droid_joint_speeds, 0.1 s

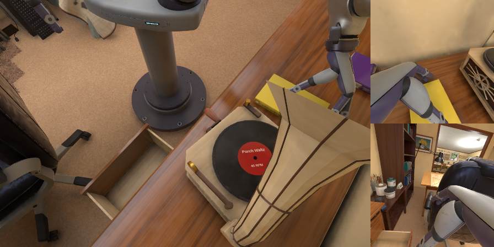R joints -40 24 110 97 -53 -43, 486 -30 1010, 43 25 -87, 76 -63 19, 106, tips 16 -12 136, 28 115 137, 6 116 138, -18 116 134. L joints 59 26 97 56 20 -35, 364 631 804, 42 -41 -81, -44 -87 21, 106, tips 16 11 136, 28 -114 138, 5 -114 138, -18 -115 134. Camera 723 420 1320, -38 -17 -91, -30 95 -5

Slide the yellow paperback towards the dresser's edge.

[0.00, -0.01, 0.01, 0.00, 0.00, 0.00, 0.00, 0.000, 0.000, 0.000, 0.000, 0.000, 0.000, 0.000, 0.000, 0.000, 0.000, 0.000, 0.000, 0.08, -0.12, 0.31, 0.72, -0.03, -0.81, 0.01, 0.000, 0.000, 0.000, 0.000, 0.000, 0.000, 0.000, 0.000, 0.000, 0.000, 0.000, 0.000]
